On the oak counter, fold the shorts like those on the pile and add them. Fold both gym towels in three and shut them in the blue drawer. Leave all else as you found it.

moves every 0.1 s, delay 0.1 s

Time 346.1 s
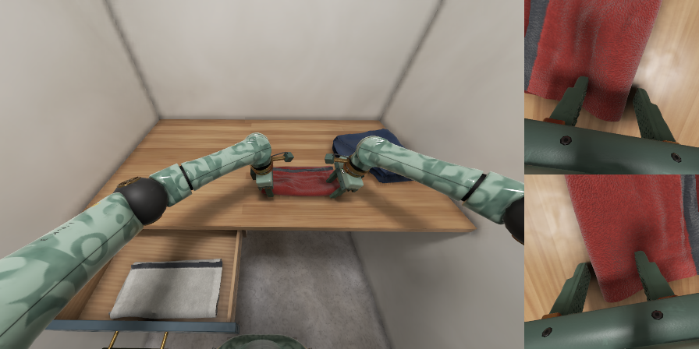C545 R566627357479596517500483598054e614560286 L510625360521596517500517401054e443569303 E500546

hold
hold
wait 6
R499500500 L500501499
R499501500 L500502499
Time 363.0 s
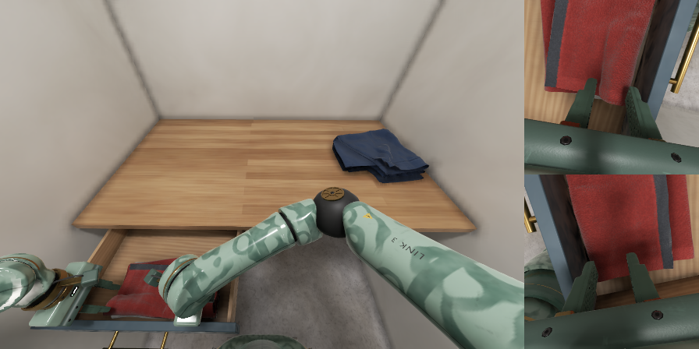C545 R460637276479598506501494600036e537569299 L404635276521598506499506400035e364534226 E500546

R501475505502500500500 L500475505502500500500
R501477508503500500500 L501478508503500500500
R501481509505500499500 L501481509504500500500
R501484509505500499500 L501484509505500500500
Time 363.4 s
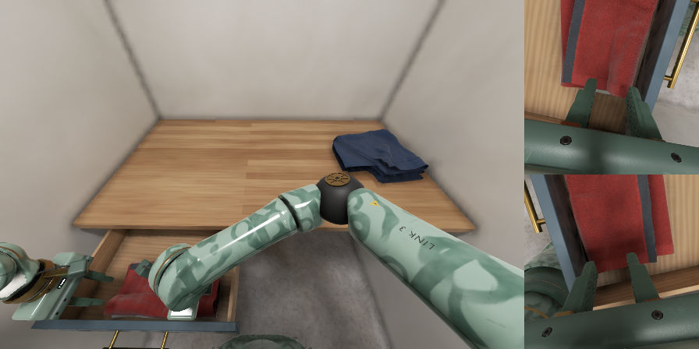C545 R460628278479597509501491600036e537564301 L404627278521597509500509400035e365530223 E500546

R501486507504500500500 L501486508504500499500
R501492504 L501492504
L501497502501500500500
hold
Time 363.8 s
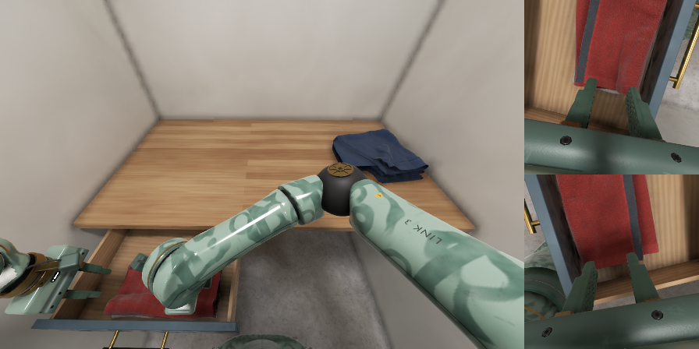C545 R460624281479597514501486599036e537559302 L405622281521597514500514401035e365528221 E500546

hold
hold
hold
R505501502500500500514 L495501500500500500515
R511502505500500501500 L489503501500501499500
